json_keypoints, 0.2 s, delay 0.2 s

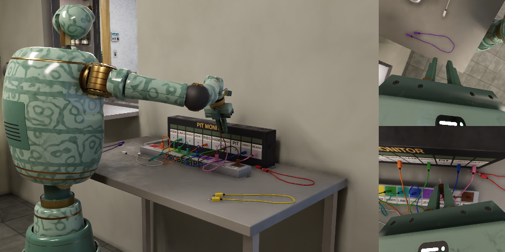R 597 -324 979, 40 6 -92, 28 -96 6, 11. L 370 368 1084, 7 -29 -96, -97 -24 0, 23. Base. Camera -766 -1448 1311, 71 69 -18, 70 -72 0
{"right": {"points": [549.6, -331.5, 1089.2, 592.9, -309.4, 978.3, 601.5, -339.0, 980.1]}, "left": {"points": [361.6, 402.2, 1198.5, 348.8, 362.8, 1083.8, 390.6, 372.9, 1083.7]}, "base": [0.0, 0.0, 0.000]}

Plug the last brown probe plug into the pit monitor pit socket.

{"right": {"points": [575.4, -323.1, 1024.8, 633.1, -310.9, 919.8, 634.2, -330.9, 920.1]}, "left": {"points": [361.4, 402.1, 1198.7, 348.7, 362.6, 1084.1, 390.4, 372.7, 1084.0]}}
